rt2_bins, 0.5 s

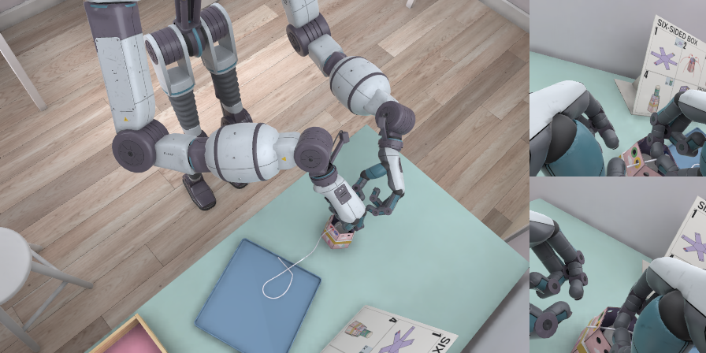R 696 -19 892, 7 6 -100, 100 -1 7, 0, tips 24 50 133, 28 64 135, 9 56 79. L 696 52 893, 0 -83 -55, -100 -3 6, 4, tips 24 -41 133, 27 -76 136, 9 -54 93. Base. Camera 880 -490 1932, -34 32 -88, 60 80 6

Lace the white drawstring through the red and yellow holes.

0 128 129 128 129 126 135 254 128 128 128 128 128 128 128 128 128 128 128 127 128 128 128 246 128 128 128 128 128 128 128 128 128 128 128 128
